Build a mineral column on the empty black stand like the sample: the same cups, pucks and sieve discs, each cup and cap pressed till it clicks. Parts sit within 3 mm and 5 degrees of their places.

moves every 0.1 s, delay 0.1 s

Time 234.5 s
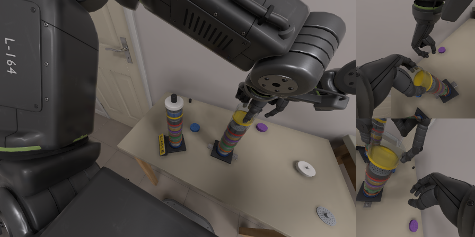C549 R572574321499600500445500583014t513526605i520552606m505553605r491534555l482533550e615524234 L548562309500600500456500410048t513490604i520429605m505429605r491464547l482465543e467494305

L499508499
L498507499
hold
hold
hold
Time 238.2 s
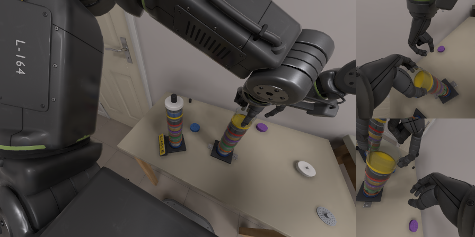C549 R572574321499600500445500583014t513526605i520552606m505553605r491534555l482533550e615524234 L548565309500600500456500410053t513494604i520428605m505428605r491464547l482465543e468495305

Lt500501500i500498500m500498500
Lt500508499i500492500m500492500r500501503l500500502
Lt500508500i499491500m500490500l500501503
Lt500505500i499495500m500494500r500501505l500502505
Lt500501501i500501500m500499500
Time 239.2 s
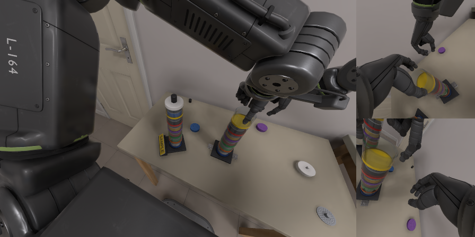C549 R576573324500600500445500583014t513526605i520552606m505553605r491534555l482533550e616525236 L549559310500600500453500412060t513496605i520424606m505422605r491466555l482467550e466494305

R509497507 L507472537500520500500e482516522
R494501497 L508474544500523499500t500503500e483521525
R481503488 L507477548500524499500e486524527
R477504485 L505483551500524499500e489528528
R480504487 L503491553501524499500e492531528
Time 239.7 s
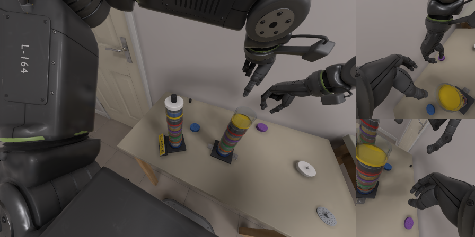C549 R575573323500600501445500583014t513526605i520552606m505553605r491534555l482533550e616524235 L552549327500600499429499430063t513498605i520423605m505423605r491466555l482467550e459502315

R486503491 L499503553501524500500e493534528
L496514550501525499500e492537528
L491526544501525500500
L487535536501525499500
L484542528501524500500
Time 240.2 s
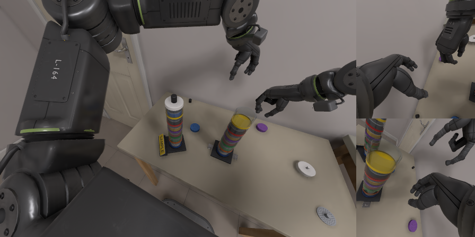C549 R572574321500600501445500583014t513526605i520552606m505553605r491534555l482533550e615524234 L551555347500600500409500459063t513498605i520423605m505423605r491466555l482467550e455517325

L481546520501524500500
L479548512500524500500
R499500499 L478549506500525500500e482540513
L476550501500525500500e482537510
L476549497500525500500e484536508
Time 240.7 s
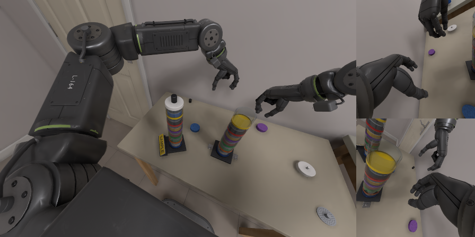C549 R572574321500600500445500583014t513526605i520552606m505553605r491534555l482533550e616524234 L543574353500600500400500492063t513498605i520423605m505423605r491466555l482467550e448533332

L475548494500525500500e484535506
L474547491500525500500e483534504
L473546488500525500500e483531502
L473545485500524500500
L472545482500524500500
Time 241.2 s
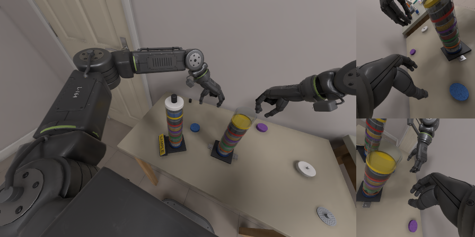C549 R572574321500600500445500583014t513526605i520552606m505553605r491534555l482533550e616524234 L533594349500600500404500526063t513498605i520423605m505423605r491466555l482467550e441546334

L472543480500524500500
L473539480500523500500
L476532481500520500500
L481525484500516500500
L487518488500511500500
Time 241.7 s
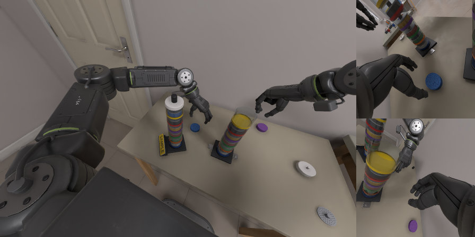C549 R572574321500600500445500583014t513526605i520552606m505553605r491534555l482533550e616524234 L523609342501600500416500554063t513498605i520423605m505423605r491466555l482467550e435555333

L492513493
L496508496
L499505498e503498501
Le503497501
hold
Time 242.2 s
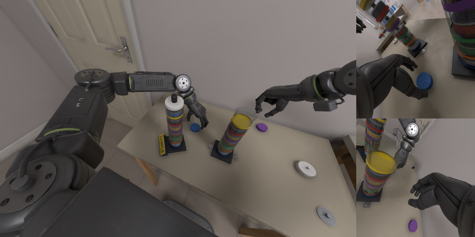C549 R572574321500600500445500583014t513526605i520552606m505553605r491534555l482533550e616524234 L521613340501600500419500558063t513498605i520423605m505423605r491466555l482467550e434556332

hold
hold
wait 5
L501509499500501501500t500496500i500507501m500505500
L501518498
L501521498t500496500i500506500m500505500
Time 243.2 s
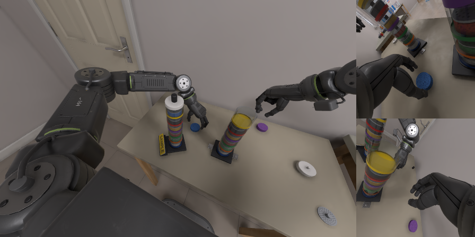C549 R572573321500600500445500583014t513526605i520552606m505553605r491534555l482533550e616523234 L521615340500600500419500559055t513495605i520428606m505427605r491466555l482467550e435557333

L500516499t500496500i500504500m500505500
L500509499t500496500i500504500m500505500
L499504499t500496500i500505500m500505500
Lt500496500i500505500m500505500
Lt500496500i500505500m500505500
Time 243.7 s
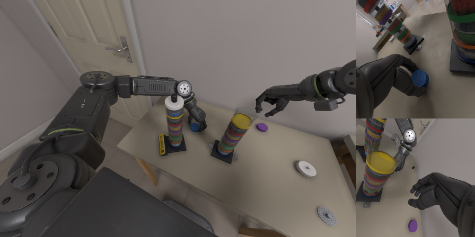C549 R572573321500600500445500583014t513526605i520552606m505553605r491534555l482533550e616523234 L521619340500600500419500559044t513490605i520435606m505434605r491466555l482467550e436559333

Lt500501500i500501500m500505500
Lt500495500i500502500m500501500
Lt501487499i499505499m500503499r500500498l500500499
Lt501480497i499508498m500506498l500500498
Li499509498m500508498r500500498l501500498
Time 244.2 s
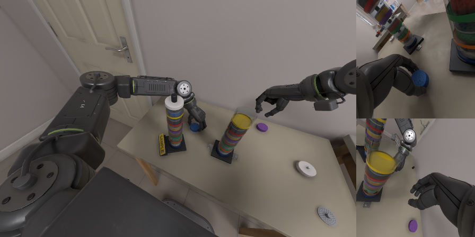C549 R572573321500600500445500583014t513526605i520552606m505553605r491534555l482533550e616524234 L521619340500600500419500559040t513489605i520436605m505435605r491466553l482467548e436559333

Lt501481496i499511498m500510497r500500498l501499498
Lr500500498l501500498
Lr500500498l500500498
L501495500t501481497r500500498l500500498
L503489502499498499500
L508482506499494499500r500500498l500499498
L514476511499488500500
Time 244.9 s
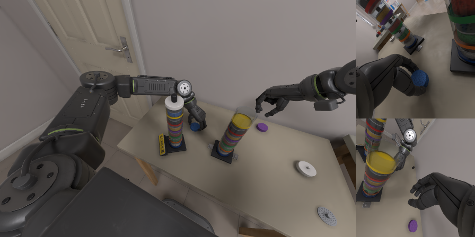C549 R572573321500600500445500583014t513526605i520552606m505553605r491534555l482533550e616523234 L522618341500600500419500558040t512489604i520437605m506436605r492466550l482467545e436559333

L520470515500483500500
L524465517500479500500r500499499l500499499e512480503
L526461518501477500500e515477503
L527459517501476500500e515474502
L526458515500476500500e516472501
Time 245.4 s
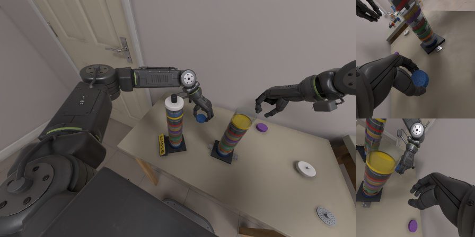C549 R572574321500600500445500583014t513526605i520552606m505553605r491534555l482533550e616524234 L530606347500600499407500536040t512489604i520437605m506436605r492465548l482465543e441552334

L526457513500475500500t502480497r500499499
L526455511500475499500
L525455508501476499500
L524454504501476499500
L523453500501476500500
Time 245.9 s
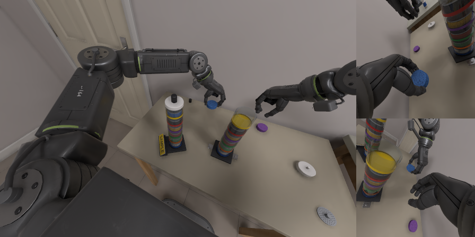C549 R572574321500600500445500583014t513526605i520552606m505553605r491534555l482533550e615524234 L541588352500600499400500502040t513489605i520437605m506436605r492464547l482465543e447539333

L522453496500476500500e519462491
L520452492500475500500
L518453486500475500500
L516454480500475500500
L512458473500476500500
